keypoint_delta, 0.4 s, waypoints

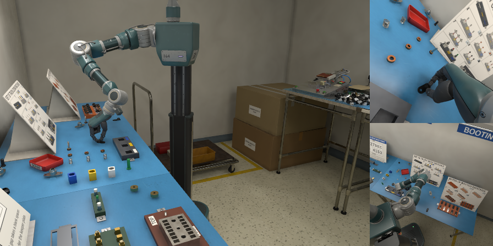R -403 472 1232, -5 98 17, -92 3 -40, 0, tips 15 38 124, 16 59 124, 6 44 63, -10 42 56, -22 41 51. Base. Camera 1389, 0 30 95, 100 -1 0

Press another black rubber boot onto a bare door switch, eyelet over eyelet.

R499499500501501501501501501t502509497i501491497m500500500r500500500l500500500 B500500500
